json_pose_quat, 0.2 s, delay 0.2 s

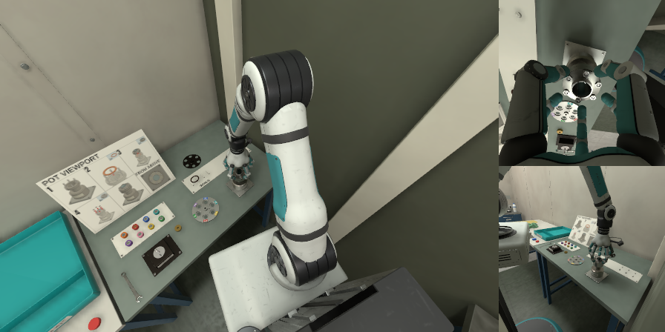R 518 -13 133, -1 0 -100, -94 33 1, 72, tips 0 -44 147, 42 -14 146, 26 36 146, -26 35 146, -42 -14 147. Camera 10 157 885, 55 -24 -80, -40 -92 0
{"arm": {"position": [0.518, -0.013, 0.133], "rotation": [0.003, 0.578, -0.816, -0.001], "gripper": 0.072, "thumb": [0.000, -0.044, 0.147], "index": [0.042, -0.014, 0.146], "middle": [0.026, 0.036, 0.146], "ring": [-0.026, 0.035, 0.146], "little": [-0.042, -0.014, 0.147]}}

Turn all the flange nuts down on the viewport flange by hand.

{"arm": {"position": [0.518, -0.013, 0.123], "rotation": [0.000, 0.613, -0.790, -0.003], "thumb": [0.000, -0.045, 0.147], "index": [0.043, -0.014, 0.147], "middle": [0.026, 0.035, 0.146], "ring": [-0.026, 0.036, 0.147], "little": [-0.041, -0.013, 0.147]}}
